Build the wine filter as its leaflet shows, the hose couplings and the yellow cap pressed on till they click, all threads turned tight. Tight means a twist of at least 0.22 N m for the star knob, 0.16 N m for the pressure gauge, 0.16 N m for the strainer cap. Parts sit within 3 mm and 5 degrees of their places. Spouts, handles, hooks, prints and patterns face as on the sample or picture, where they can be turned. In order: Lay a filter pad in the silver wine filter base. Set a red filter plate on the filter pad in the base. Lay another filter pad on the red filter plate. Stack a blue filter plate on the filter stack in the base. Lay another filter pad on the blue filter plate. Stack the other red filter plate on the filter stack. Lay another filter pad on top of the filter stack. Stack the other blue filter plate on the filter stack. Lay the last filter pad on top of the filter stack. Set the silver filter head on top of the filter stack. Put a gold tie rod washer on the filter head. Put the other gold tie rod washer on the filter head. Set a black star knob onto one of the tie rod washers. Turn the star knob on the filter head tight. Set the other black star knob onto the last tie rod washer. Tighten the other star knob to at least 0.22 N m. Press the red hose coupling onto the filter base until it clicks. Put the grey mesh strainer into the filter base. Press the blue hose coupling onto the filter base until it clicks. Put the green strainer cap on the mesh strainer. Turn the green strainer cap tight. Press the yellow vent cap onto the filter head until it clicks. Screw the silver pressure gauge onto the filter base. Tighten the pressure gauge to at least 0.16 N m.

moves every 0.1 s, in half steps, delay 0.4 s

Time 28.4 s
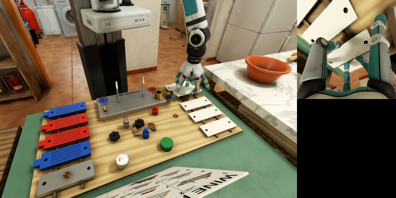C539 R550609405500600500466500594056t500464646i597468642m521530646r480530646l400468639e506460437

R435454482500582500500
R435458482500582500500
R437460482500582500500
R437462482500582500500
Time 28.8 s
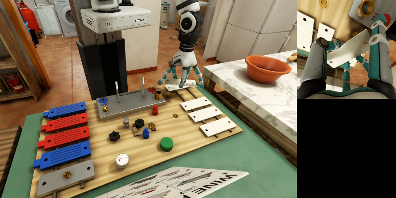C539 R539595401501600499519501598056t500464646i597468642m521530646r479530646l408470644e494448438

R437466482500582500500
R437468482500582498500
R437470482500582498500
R435472482500582500500
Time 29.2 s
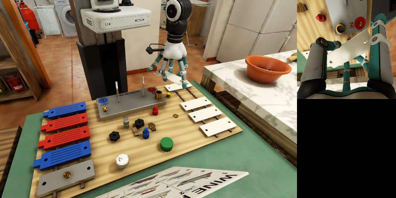C539 R525586398501600499573500568056t500464646i597468642m521530646r479529646l410470645e483440441

R435476482500582500500
R437480482500582498500
R437484482500582498500
R437488484500582500500
